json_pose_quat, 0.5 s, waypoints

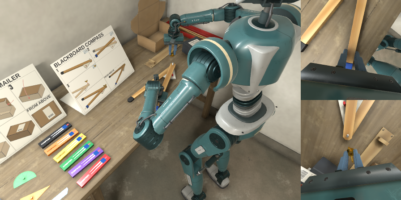R 537 -53 82, -1 1 -100, 53 85 0, 17. L 305 235 30, 25 -34 -91, -81 -59 0, 22. Base. Camera -357 776 976, 54 -40 -74, -59 -80 0
{"right": {"position": [0.537, -0.053, 0.082], "rotation": [0.007, -0.275, -0.961, -0.003], "gripper": 0.017}, "left": {"position": [0.305, 0.235, 0.030], "rotation": [0.098, 0.870, -0.442, 0.193], "gripper": 0.022}, "base": [0.000, 0.000, 0.000]}

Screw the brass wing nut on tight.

{"right": {"position": [0.519, -0.042, 0.069], "rotation": [0.008, -0.275, -0.961, -0.003], "gripper": 0.000}, "left": {"position": [0.305, 0.235, 0.027], "rotation": [0.098, 0.870, -0.442, 0.196], "gripper": 0.000}}
